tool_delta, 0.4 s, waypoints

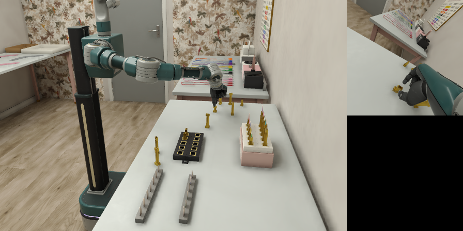R 211 522 1416, 2 100 5, 39 -5 92, 10, tips 15 29 124, 15 65 126, 6 44 74, -10 40 66, -22 39 59. Base. Camera 579, -1 39 92, 100 2 0

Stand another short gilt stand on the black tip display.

R500502518498500500490t500508500i501488500m500500500r500500500l500500499 B500500500
